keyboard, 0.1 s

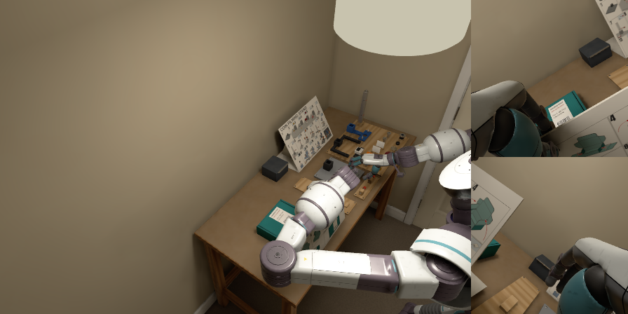R 526 1310 1289, -38 91 17, -83 -42 36, 60, tips 21 18 153, 30 98 155, 5 98 154. L 274 1225 1027, 5 100 -4, 80 -7 -59, 0, tips 22 -50 153, 31 -67 154, 6 -69 154. Base. Camera 1493, -5 66 75, 100 8 0

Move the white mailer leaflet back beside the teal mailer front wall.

L> a5 f2 w4
